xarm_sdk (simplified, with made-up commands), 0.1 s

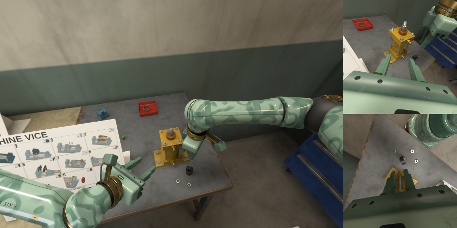R 398 -162 133, 0 1 -100, -72 69 1, 21. L 368 16 173, 62 -62 -49, -71 -70 0, 48. Base. Head -13 44. Camera 126 -18 621, 71 -16 -69, -22 -98 0
right.set_servo_cartesian([398.2, -162.0, 132.8, 179.6, 0.4, -133.7])
right.set_gripper_position(164)
left.set_servo_cartesian([367.7, 15.8, 172.9, -179.9, -61.0, -45.3])
left.set_gripper_position(371)
base.move(0.0, 0.0, 0.0)
head.move(-12.7, 43.5)

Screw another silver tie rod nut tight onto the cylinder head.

right.set_servo_cartesian([383.4, -188.3, 91.4, 180.0, 0.6, -112.7])
left.set_servo_cartesian([368.0, 15.7, 173.0, -179.9, -61.0, -45.3])
